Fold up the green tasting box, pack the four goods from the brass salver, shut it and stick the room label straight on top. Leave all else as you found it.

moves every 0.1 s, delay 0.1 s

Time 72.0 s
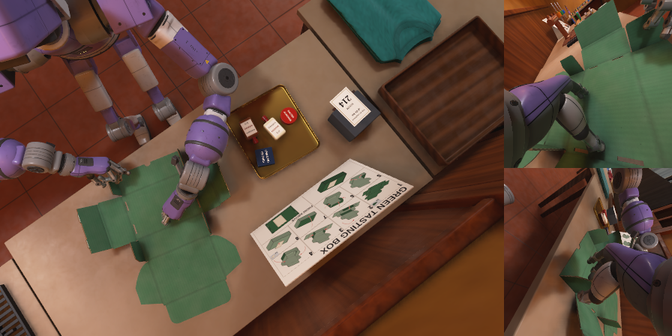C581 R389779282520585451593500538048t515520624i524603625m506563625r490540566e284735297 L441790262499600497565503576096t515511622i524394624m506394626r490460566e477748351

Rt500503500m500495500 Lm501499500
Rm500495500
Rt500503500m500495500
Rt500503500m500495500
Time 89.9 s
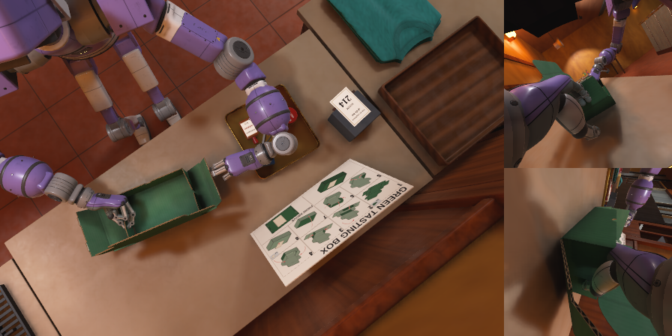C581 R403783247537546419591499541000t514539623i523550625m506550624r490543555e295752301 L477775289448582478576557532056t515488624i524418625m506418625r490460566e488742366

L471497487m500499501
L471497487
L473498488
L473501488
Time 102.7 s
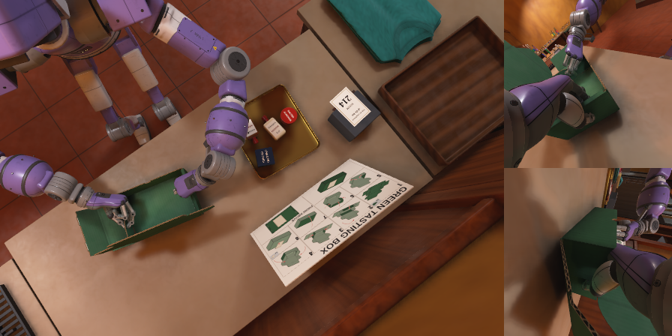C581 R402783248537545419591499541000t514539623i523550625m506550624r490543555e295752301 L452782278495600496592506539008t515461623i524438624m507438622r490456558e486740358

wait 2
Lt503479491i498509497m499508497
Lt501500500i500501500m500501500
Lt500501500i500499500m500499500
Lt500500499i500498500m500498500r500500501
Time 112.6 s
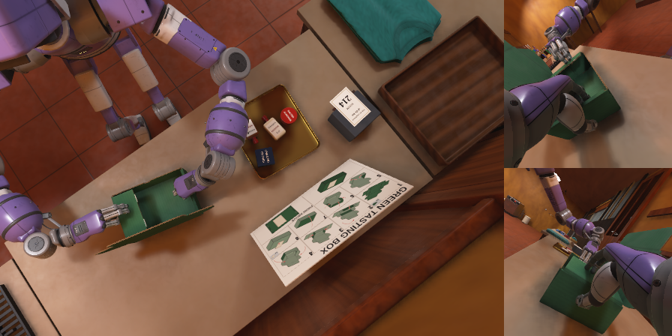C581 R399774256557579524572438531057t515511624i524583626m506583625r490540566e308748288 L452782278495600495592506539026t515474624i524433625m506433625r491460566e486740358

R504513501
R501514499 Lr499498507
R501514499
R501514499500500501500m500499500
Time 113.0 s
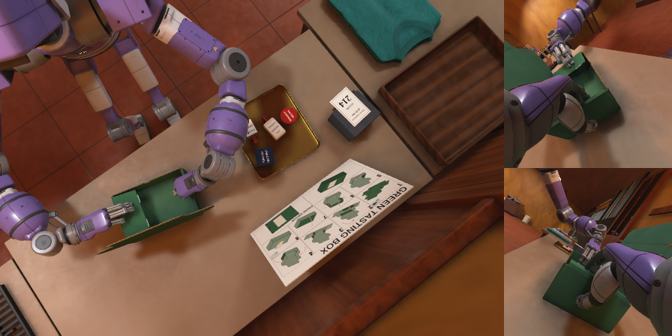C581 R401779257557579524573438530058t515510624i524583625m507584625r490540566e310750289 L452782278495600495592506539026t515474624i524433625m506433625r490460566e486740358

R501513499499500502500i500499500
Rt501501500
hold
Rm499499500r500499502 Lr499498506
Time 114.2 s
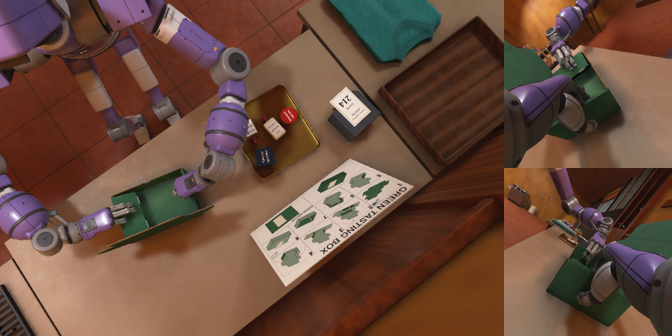C581 R400781256549585518578448534048t515517624i524580625m506580625r490542562e309749288 L452782277495600495592506539026t515474624i524433625m506433625r490460566e486741358

R499510500500500507500t500506500i499496500
R499510500500500507500i499496500m500496500e498494496
R499510500500500507500t500506499i500496499m500496499
R498510500499500507500t500506499i500496499m500496499 Lr499500507
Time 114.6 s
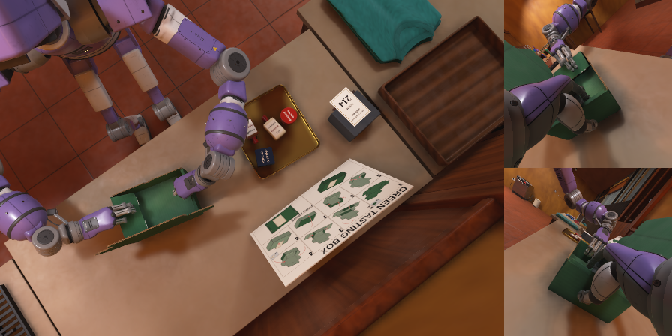C581 R400781256542590515582456535042t515520624i523577625m506577625r489542561e308746286 L451782277495600495592506539026t515474624i524433625m506433625r491460565e486741358

R498509500500500506500i500496500m500496500
R499509501501500505500
Rt500504500i500496500m500496500
Rm500496499
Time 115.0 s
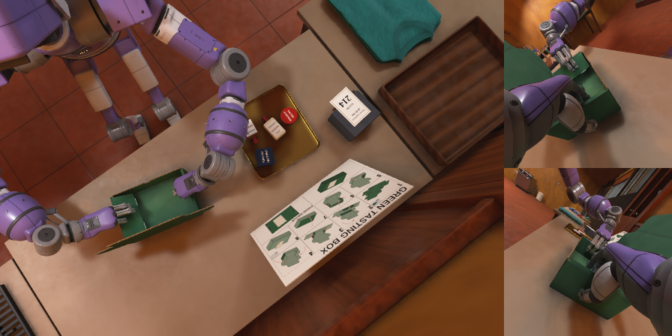C581 R399781256536593513585462536036t515523624i524574625m506574625r490541560e308744285 L451782277495600495592506539026t515474624i524433625m506433625r490461566e486741358

Rt500505499i500496499m500496499
Rm500496499 Lr500499506
Rt501505499
Ri500498500
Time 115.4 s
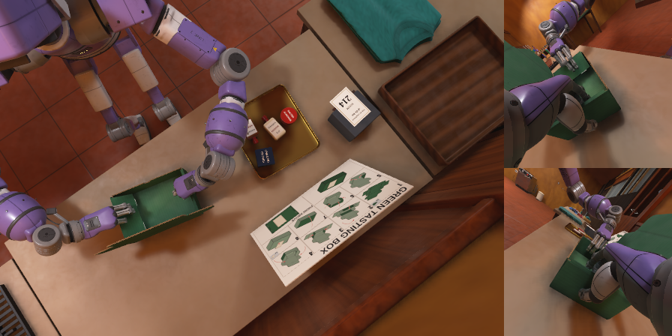C581 R399781256535593513585462536033t515524624i524572625m506572625r490541560e308744285 L451782277495600495592506539026t515474624i524433625m506433625r490461566e486741358

Rt501505499
Lr500498506
R501509501t501506499
R502509502i499498500r500499502
R502509502501500503500
R501509501500500506500i500498500
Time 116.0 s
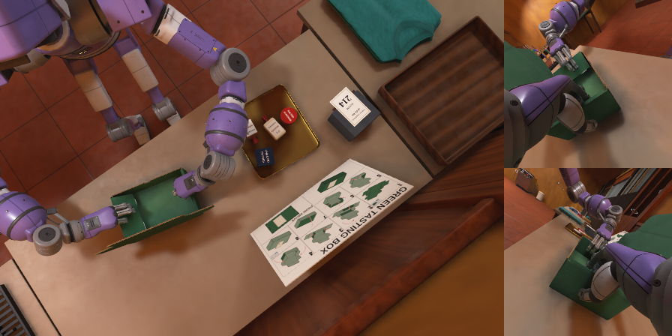C581 R400781256535593513585463536033t515524624i524572625m506571625r489541560e308744285 L451782277495600495592506539026t515474624i524433625m506433625r491460565e486741358

R500508501499500508500
R499508501499500509500
R498507501499500509500i500498500m500498500 Lr499499507
R498506500498500509500m500497500
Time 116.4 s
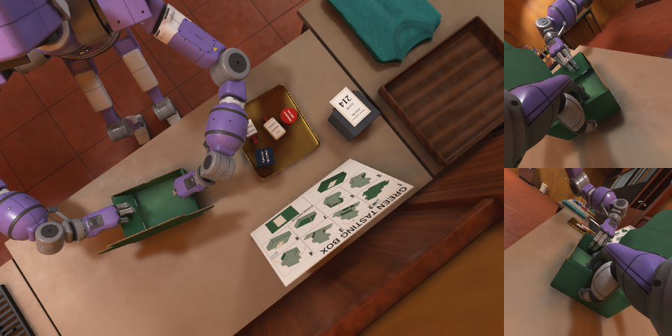C581 R400781256527596509589472537030t516525624i524571625m506571625r489541560e309742283 L451782277495600495592506538026t515474624i524433625m506433625r491460565e486741358

R498505500498500508500t500504500i500497500r501500502
R498504500499500507500m500497499
R498507500499500506500t499503500i500497499m500496499
R498510500499500505500t500504499i499496499
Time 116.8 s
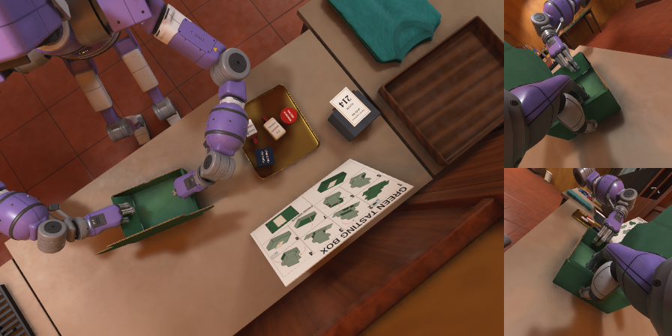C581 R399782256516599505591483538025t516529624i524569625m506569625r490541560e310739281 L451782277495600495592506538026t515474624i524433625m506433625r490460565e486741358

R498513500499500505500
R498517500500500505500r500499502
R497519500500500506500t500504499i500497499m500497499r500499502
R496521500500500507500t500506499i500497500
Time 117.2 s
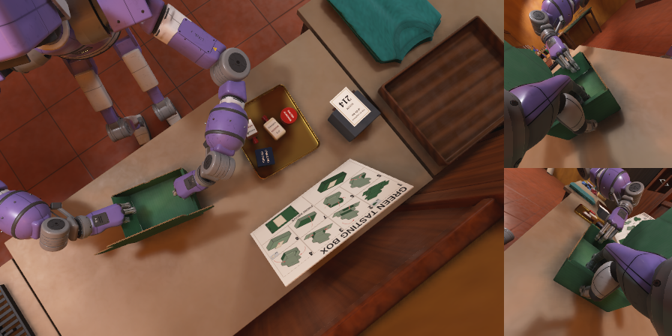C581 R399782256511599502592489538022t516530623i523567625m506567624r490542557e311739280 L451782277495600495592506539026t515474624i524433625m506433625r490460566e486741358

Rt500507499i500497500m500497500r500499503
Rt500508498i500496500m500497500
R495519500t500510497i499495499m500495499r500499503
Rt501512497i499494499m500495499
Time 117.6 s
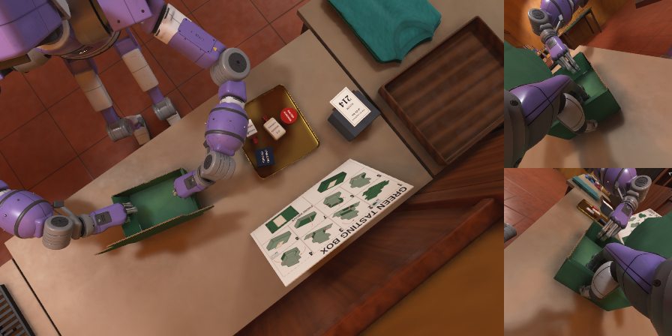C581 R399783256507600499592494539020t516531623i523566625m506565624r490543555e312738280 L451782277495600495592506539026t515474624i524433625m506433625r490460566e486741358

Rt501513497m500495499r500500503 Lr500499506
Rt501514496i500494498r500500502
Rt501515495m500495498
hold
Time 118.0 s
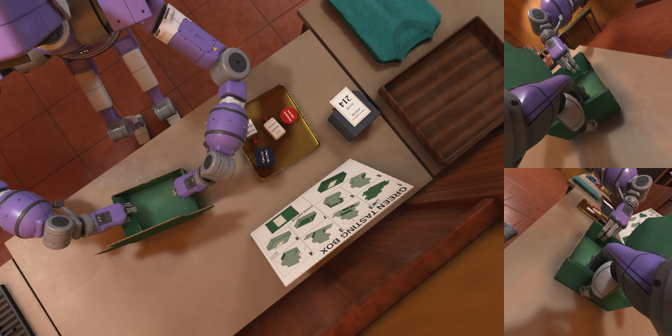C581 R399783256506600499592494539018t516531623i523564625m506564624r490543555e312738280 L451782277495600495592506539026t515474624i524433625m506433625r490460566e486741358

Lr500499506
R496519500t501513496i499495499m499496499r500500501
R497519501504501500500
R498518501t500513497i499496499
R498518501t500513497
R498519501
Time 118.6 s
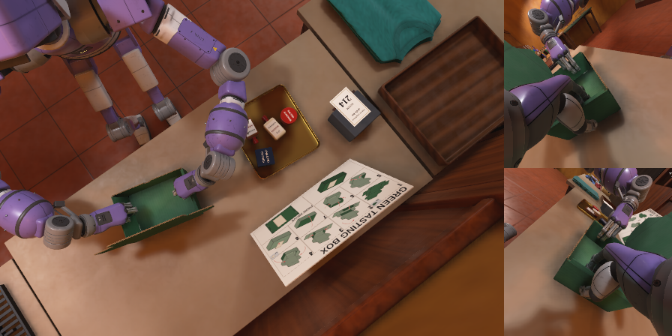C581 R400783256507600499592494539018t516529623i523563624m506562623r490543554e312738280 L451782277495600495592506539026t515474624i524433625m506433625r490460566e486741358

R498519501
Rm500498500
Rt501514497
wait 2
Rt500508498i500499500m500499500r500500501
Rt500502500i500499500m500499500
Rt500499500i500501500m500501500
Ri500502500m500502500r500500501
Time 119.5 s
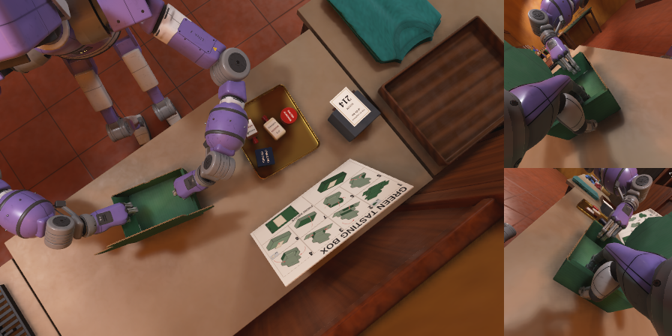C581 R400784256507600499592494539021t516527624i523562624m506562624r490543553e313739280 L451782277495600495592506539026t515474624i524433625m506433625r490460566e486741358

Rt500501499
hold
R494515500r500501503 Lr499499505
R491513499503500502500r500501504
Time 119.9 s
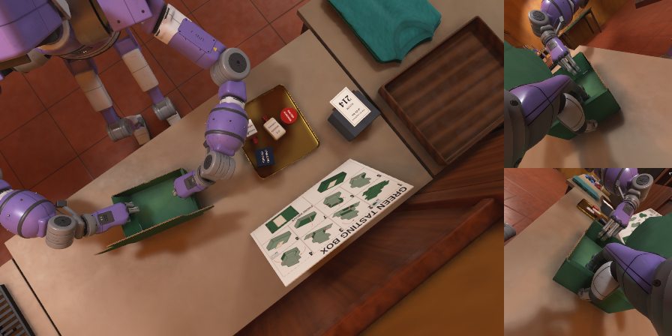C581 R401784256507600499592494539026t516524624i523565624m506564624r490542551e313739280 L451782277495600495592506538026t515474624i524433625m506433625r490460566e486741358

R489513498t500503500
R490514498503501502500t500503500r500501504 Lr500500506
R491516498
Rt500502500i500497499m500497499
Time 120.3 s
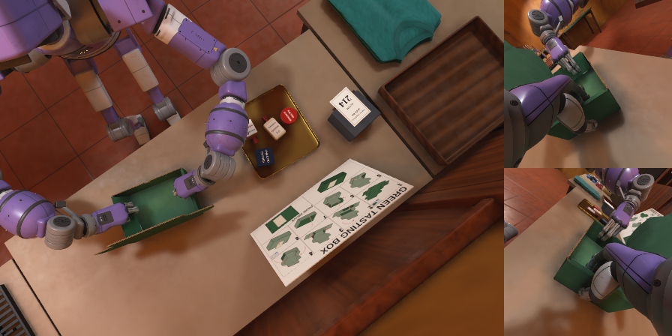C581 R400784256506600499592495539026t516526624i523567625m506566624r490543552e313738279 L451782277495600495592506538026t515474624i524433625m506433625r490460565e486741358

hold
Ri499496499m500496499r500501504
Rt500502499m500496498
R491513499504501500500t500513497m500495499r500498514
R491507499505501499500t502529490i499489497m500488496r500498510 Lr501499505
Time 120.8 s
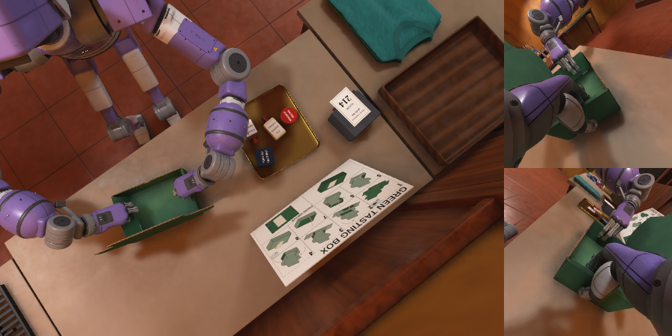C581 R400784256506600499592495539025t516527624i523566624m506566624r490543553e313738279 L451782277495600495592506538026t515474624i524433625m506433625r490460566e486741358

R492502499505501498500t505540480i498482494m499482492r500499506
R495501499t505537480i498482493m499482491r500500501 L499512502503500500500
R496499499t506538479i498482493m499481491r500500499 L499512502
Rt506538479i498482493
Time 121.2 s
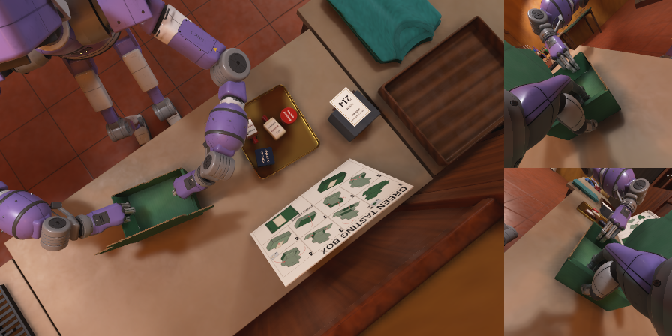C581 R398782256508600501592492539013t515535623i522562624m505562624r490544559e311738280 L451782277495600495592506539026t515474624i524433625m506433625r491460565e486741358

Rr500499499 Lr499500506
Rt506538479r500499499
hold
hold
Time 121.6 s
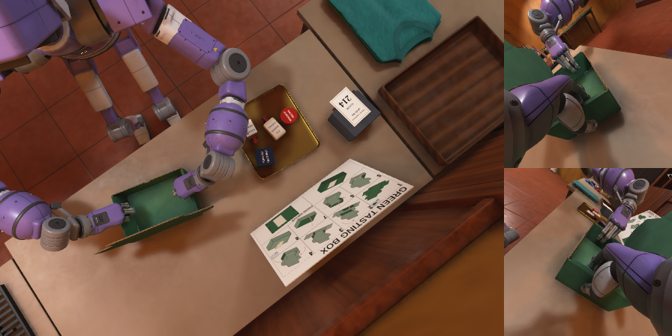C581 R398782256507600502592492539012t514535623i521562624m504561624r489544557e311738280 L451782277495600495592506539026t515474624i524433625m506433625r490461565e486741358

R498500497502501499500 Lr500499506
R497505497502501497500e496500502
R497510497502502497500
R497513497501502500500
R498517497501502503500 Lr499499506
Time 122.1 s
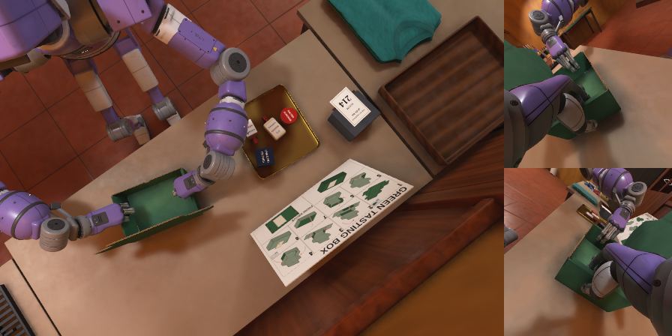C581 R398782256510599502591489540012t515534623i521561624m504561624r489545557e310738280 L451782277495600495592506539026t515474624i524433625m506433625r490460566e486741358

R498519498501502505500
R498521498
R497520498503502502500r500499499
hold
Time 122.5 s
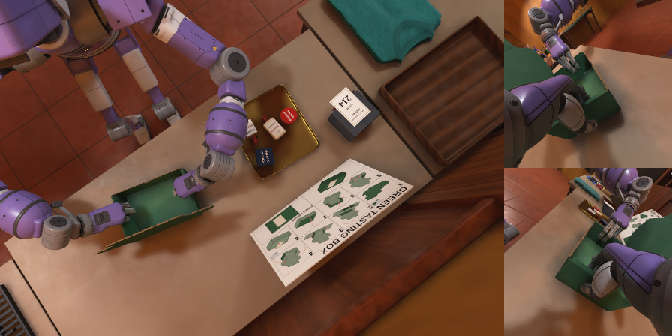C581 R398783256506600499592494540010t515534623i521559623m504559623r489544556e311737280 L451782277495600495592506539026t515474624i524433625m506433625r490460566e486741358

Lr500499505
hold
Rt503525490i500491497m501491496
Rt500504499i500498500m500498500r500500501 Lr500500505
Rt500499500i500501500m500501500r500500501
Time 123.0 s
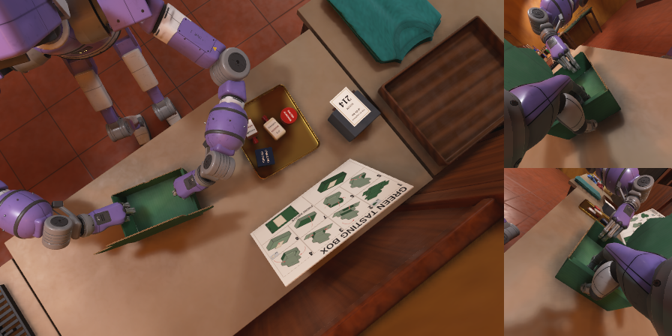C581 R398783256505600499592495540010t515534623i522559623m504559623r489544556e312737279 L451782277495600495592506539026t515474624i524433625m506433625r490460566e486741358

Rt500499500i499502500m499502500r500500501
hold
Rt500502499i500501500m500501500r500500501
hold
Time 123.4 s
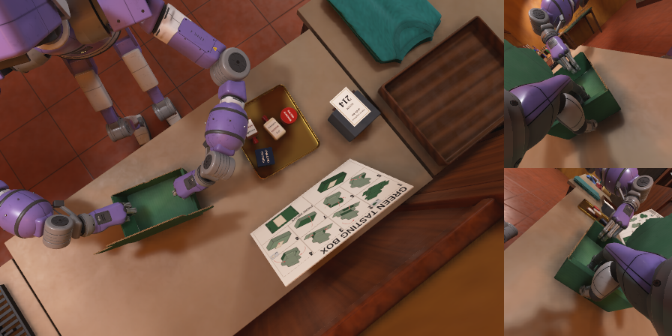C581 R399783256507600499592494539017t515529624i521562624m503561623r489544554e312738280 L451782277495600495592506539026t515474624i524433625m506433625r490460566e486741358

R495516499t500503499
R495516500504502502500t500502500i502506502m501502501r500498507 Lr501500505
R495517500t500505499i502503501m502502501r501497512
Rt501511498i501499500m502498500r501498509 Lr500500505
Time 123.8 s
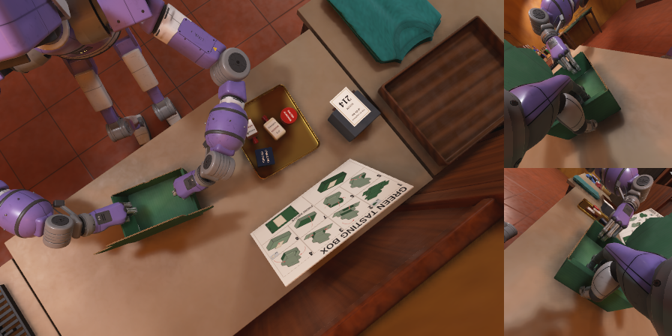C581 R399783256506600499592495538021t515529624i523565625m504563624r489542554e311738280 L451782277495600495592506539026t515474624i524433625m506433625r491460566e486741358

Rt501515496i500494498m501495498r500500506
R496518500t501512497i499496499m500495498r500500503
Rt501510498i500498500m500497499r500500502
Rt500507498i500501500m500499500r500500501
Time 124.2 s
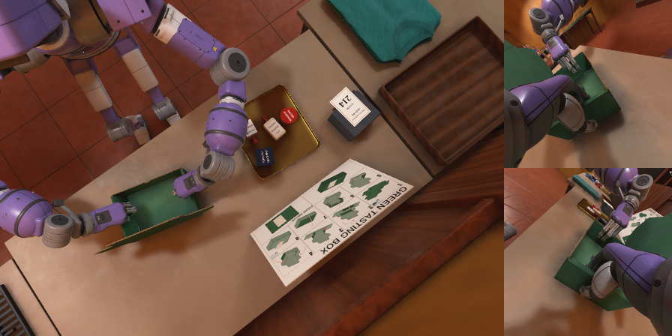C581 R399783256506600498592495538017t515530624i523562624m506562624r490543555e311738280 L451782277495600495592506539026t515474624i524433625m506433625r490460566e486741358

Rt500506499i500502501m500500501
Rt500504500m500501501r500499503
Rt500504500i500502501r500499504
Rt500503499m500501500r500498506
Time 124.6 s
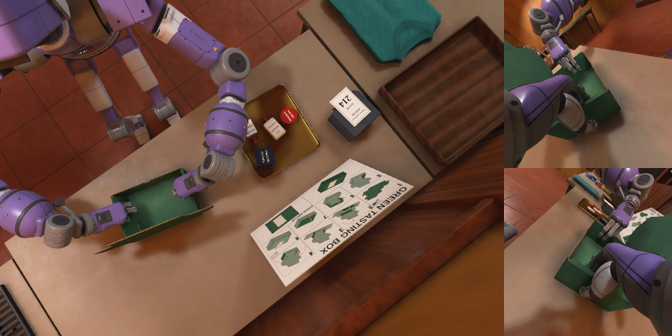C581 R399784256506600499592495538020t515529625i523565625m506563625r490543554e312738280 L451782277495600495592506539026t515474624i524433625m506433625r490460566e486741358

Rt500503499r500498507
Ri500501500
Rt500502500r500499508
Rr500499509
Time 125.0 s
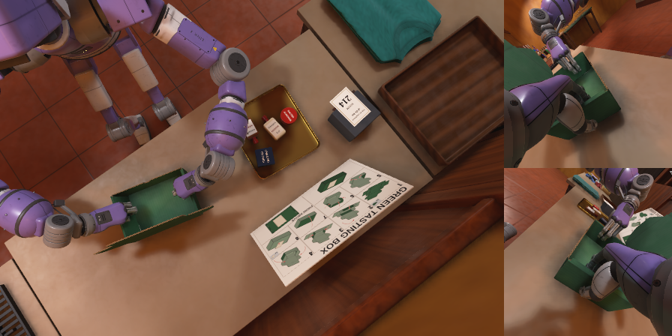C581 R399784256506600499592495538022t515528624i523566625m506564625r490542554e311738280 L451782277495600495592506539026t515474624i524433625m506433625r490460566e486741358

hold
R495512499t501511497i500496499m500496499
R493501499505500500500t503526491i499489497m500489496r500499507 Lr499500505
R494495499505500498500t505538481i498482493m499482491r500499504
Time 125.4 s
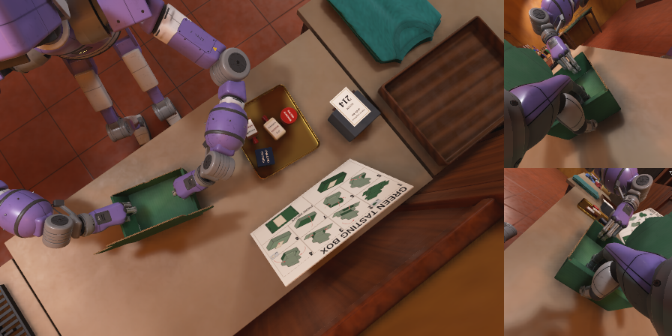C581 R399783256506600499592495538018t515531624i523564625m506564625r490542557e311738280 L451782277495600495592506539026t515474624i524433625m506433625r490460565e486741358

R496498499t506539479i498483493m499482491r500500499
R499500500503501499500t505537479i498487495m500487494r500500498 Lr500499505
Rm500487494r500500498
Rt505536479i498486494m500486493r500500498
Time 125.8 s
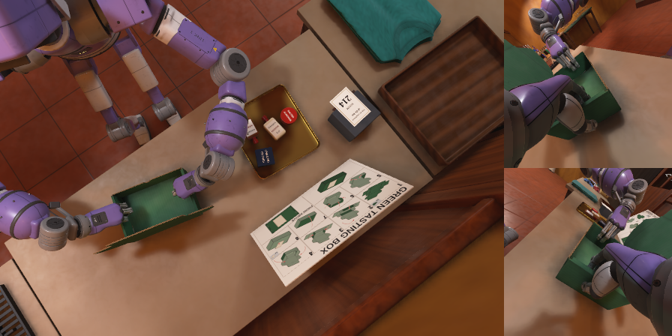C581 R397782256508600502592492538003t515538622i522556623m506556622r489543559e310738280 L451782277495600495592506539026t515474624i524433625m506433625r490461565e486741358

Rm499485493
R500502499501501499500r500500498 Lr500499506
R500507499502501498500
R500511498501500498500
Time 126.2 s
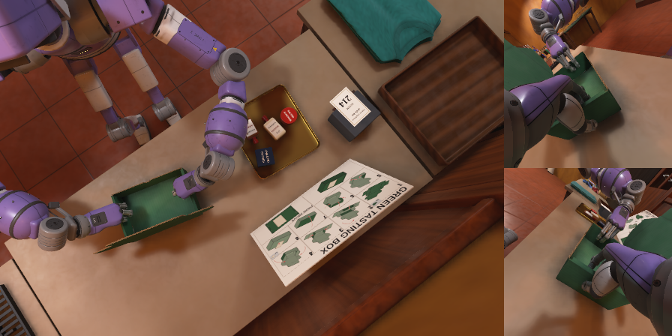C581 R397782256509600503592490538003t514538622i522556623m500556623r489544556e310738280 L451782277495600495592506539026t515474624i524433625m506433625r490460565e486741358

R500515498500500501500
R500518498500501504500
R501520499500501505500
R500522499500501505500 Lr500499505
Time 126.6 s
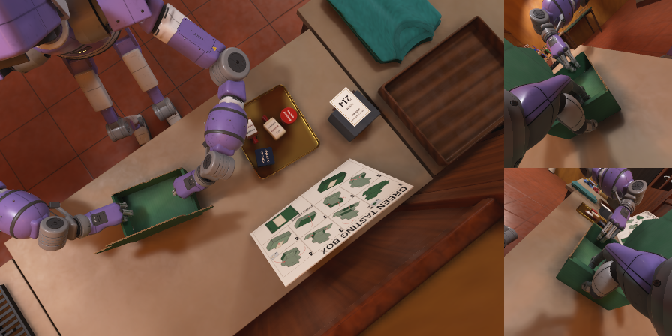C581 R397782256508600502592492538003t515538622i522556623m501555623r489544556e310738281 L451782277495600495592506539026t515474624i524433625m506433625r490460566e486741358

hold
hold
Rt504531485i499489496m504487493 Lt500503500i500497500m500497500
Rt501512496i499496499m502495498 Lt500507500i500493500m500492500
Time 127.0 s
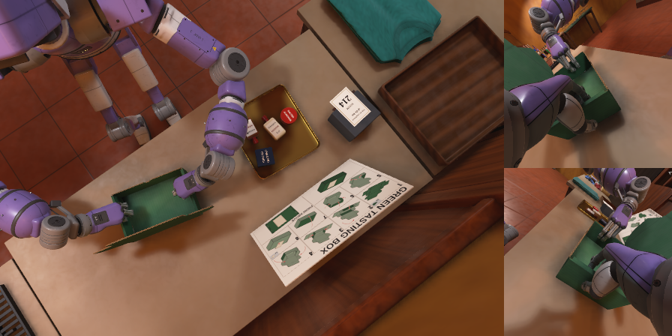C581 R397782256507600500592494538003t515538622i522556622m501555622r489544555e310738280 L451782277495600495592506539027t515474624i524433625m506433625r490460566e486741358

Rt500499500i499500500m499500500 Lt500506500
Ri500501500m498501500
Rt500500499i500502500m498502500r500500501 Lr500500505
Rt500501499i500503500m499503500
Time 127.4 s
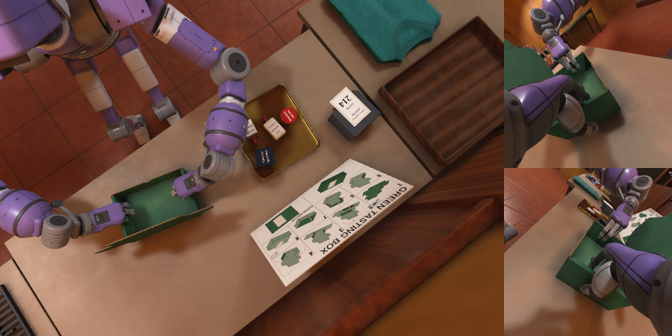C581 R398783256507600499592494538008t515533623i522556623m501556622r489543553e311738280 L451782277495600495592506539040t515480624i524426625m506425625r490460566e486741358

R497517498t500496500i500508501m500507501r500498503
Rt500488501i501515502m501514502r500498506
Rt500485501i501515502m503514502r500498513
Rt500490501i501509502m504510502r501499513
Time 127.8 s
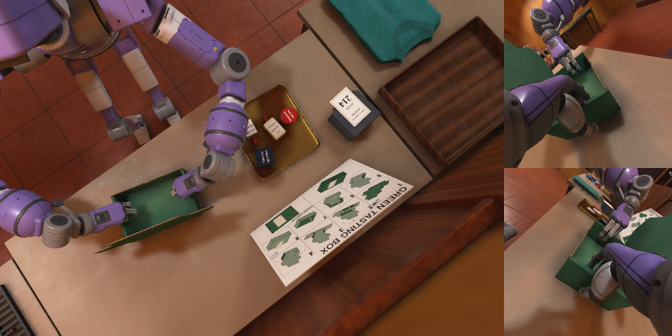C581 R398784256507600499592494538028t515525624i523568624m501567624r489542553e311738280 L451782277495600495592506539040t515481624i524426625m506425625r490460566e486741358

Rt500497501i501503501r501499513
Rt500501500m503502500r500500516
Rm502501500r499501516
R498518500r499502516
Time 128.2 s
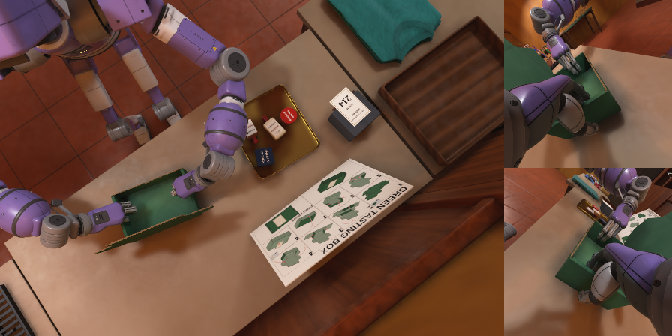C581 R398783256508600498592493538040t515519624i524574626m506574625r490539560e310738280 L451782277495600495592506539040t515481624i524426625m506425625r490460566e486741358

R499518501r499503515
Rr500503514
R500520501r500504514
R500521501504500504500 Lr500500506
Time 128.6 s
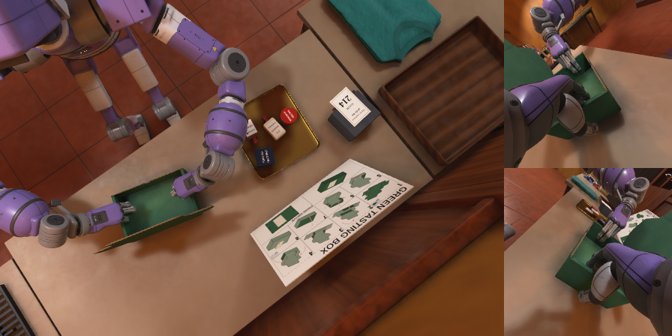C581 R397783256509600498593493537040t515520624i524574626m506575625r490538564e309738281 L451782277495600495592506539040t515481624i524426625m506425625r490460565e486741358

hold
Rr499505514
hold
R500520501r498505514
R501513501r498506514 L500507502
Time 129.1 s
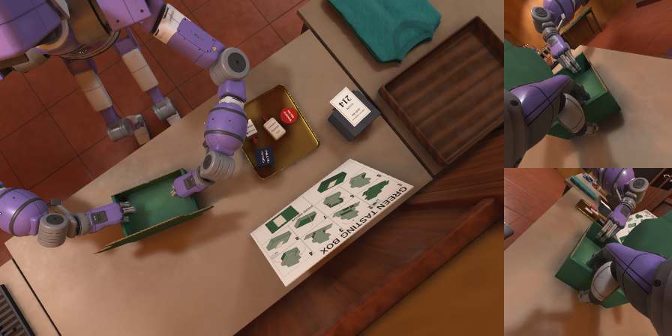C581 R397783256509600498593492536040t515520624i524574626m506575625r491539564e309738281 L451782277495600495592506539040t515481624i524426625m506425625r490461566e486741358

R501504502 L500500502
R501496502 L500494501r500499504
R501490501e504491494 L499489500r500500503
R501491501r500501504 L499490500r500500498
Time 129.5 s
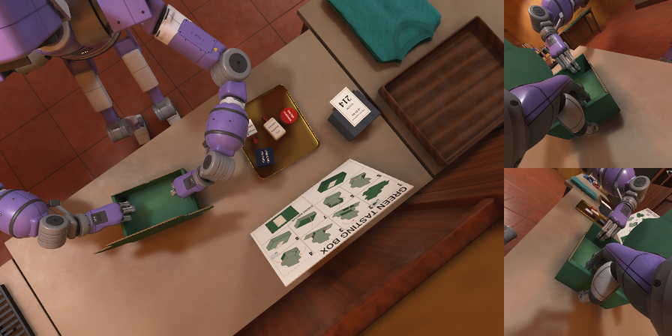C581 R397780256506600500593494537040t515520624i524574626m506575625r489544576e309737280 L451780278495600497592505539040t515481624i524426625m506425625r490460571e486740358

Rr501497494 Lr500500496
R499500500r501495491 Lr500499496
Rr501497491
Rr500499494
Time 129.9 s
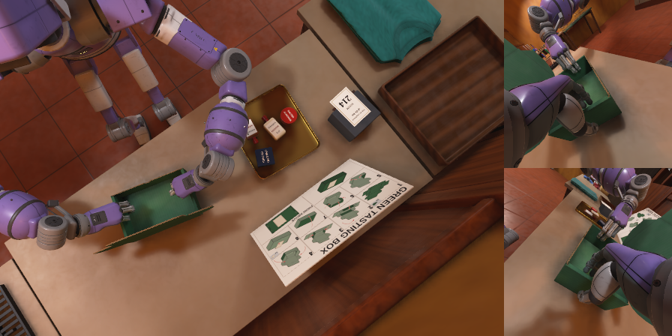C581 R397779256505600502593495537040t515520624i524574626m506575625r490540570e310735279 L451778278495600498592505539040t515481624i524426625m506425625r490460567e487739357

hold
R500500501
R500499502 L500500501
hold
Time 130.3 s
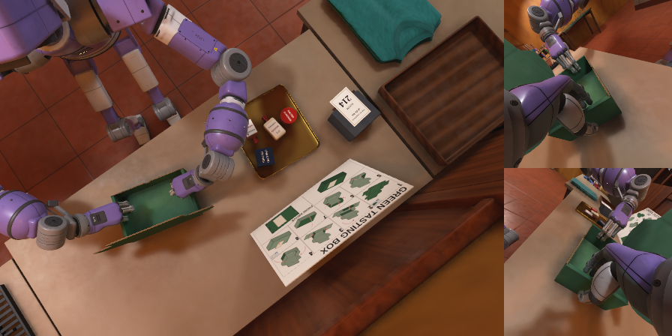C581 R397778257505600502593495537040t515520624i524574626m506575625r490540566e310735279 L451778278495600498592505539040t515481624i524426625m506425625r490459567e487739357

hold
R499497500t500499500i500501500 L500498500t500501500i500499500m500499500
R499481500t500494500i500506500m500506500 L500485500t500507500i500493500m500494500
R495465499t500491500i500509500m500509500 L501471502t500510500i500490500m500491500e507486499
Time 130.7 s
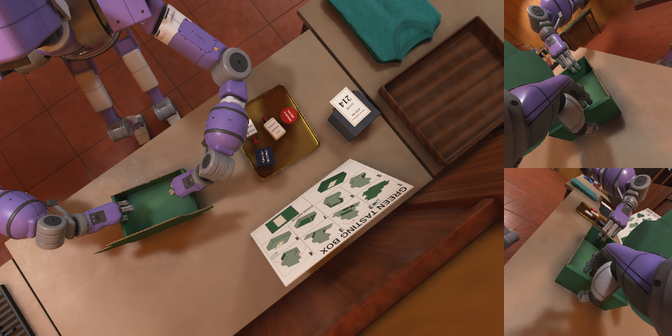C581 R397777257505600502593495537041t515519624i524575626m506575625r490540566e309735279 L451777278495600498592505539042t515481624i524425625m506424625r490459567e487739357

R478469495501502499500 L510469510
R459480492502504497500 L520474519501499499500
R448489490502505496500 L527484526501498499500
R445491489501505496500 L532491530501497500500
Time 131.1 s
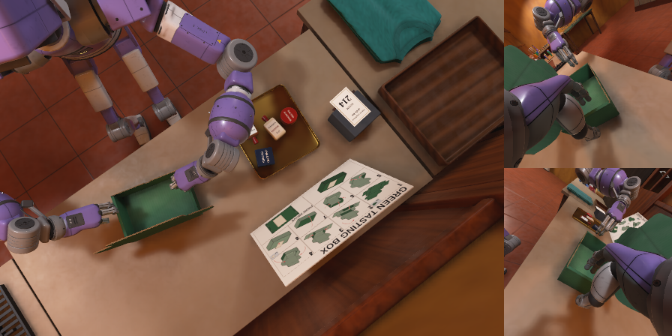C581 R385765255508600503594491533058t515511624i524583626m506583625r490540566e301730280 L457765284496600498592504540059t515490624i524416625m506416625r490459567e491733360

R446493489501505496500 L534499532501498500500
R446493489502505497500e465481522 L535504531501498499500
R445493489502505497500e468477522 L535507530501498499500
R449493490501505497500 L532508527501498499500
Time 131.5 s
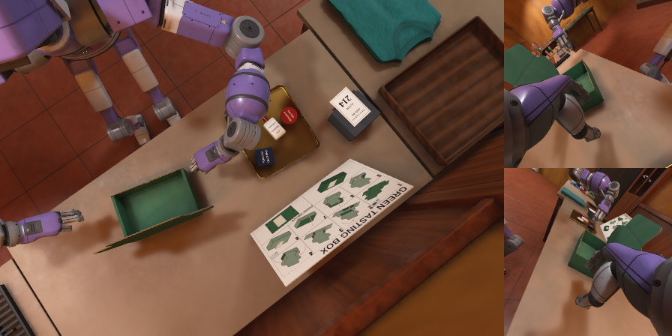C581 R362762250514599504596485526058t515511624i524583626m506583625r490540566e284723290 L472765297497600499590503543060t515491624i524416625m506416625r490459567e496729375

R469496494501503498500 L520506516
R489499497
L501501500500500500500
hold
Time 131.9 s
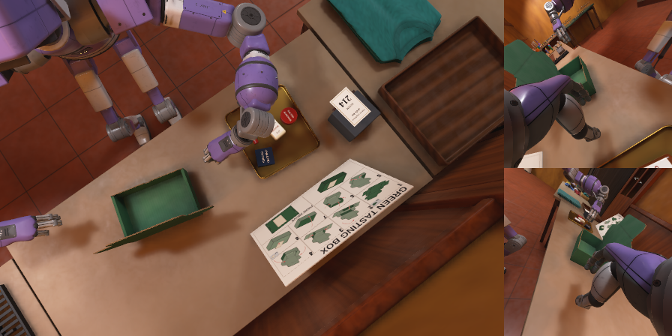C581 R351760248517598504596482522058t515511624i524583626m506583625r490540566e277717296 L479767303498600499590503544060t515491624i524416625m506416625r490459567e498727383

hold
hold
B497502498
B488509494
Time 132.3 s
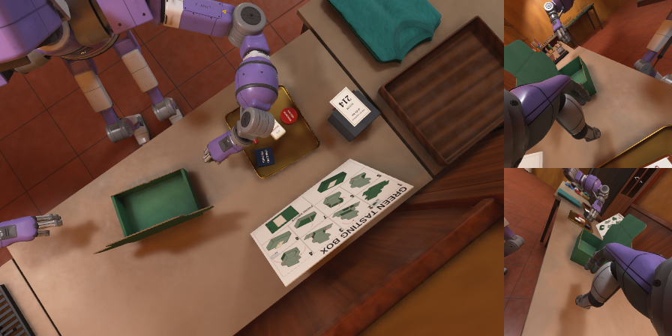C581 R351760248517598504596483522058t515511624i524583626m506583625r490540566e277717296 L479767303498600499590503544060t515491624i524416625m506416625r490459567e498727383

B478517488
B472522485
B475520486
B484512491
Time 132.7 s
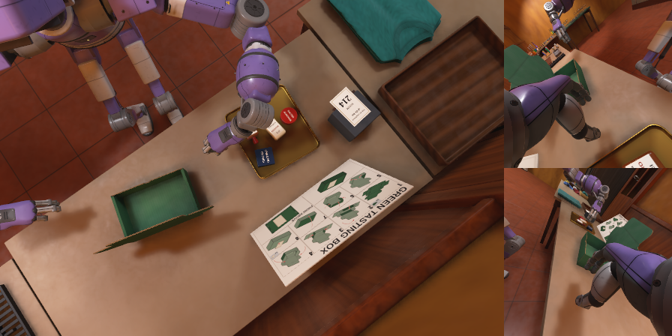C581 R349760261517598503597483519058t515511624i524583626m506583625r490540566e277717308 L478766311498600499591503541060t515491624i524416625m506416625r490459567e500727389

hold
hold
hold
L500500500
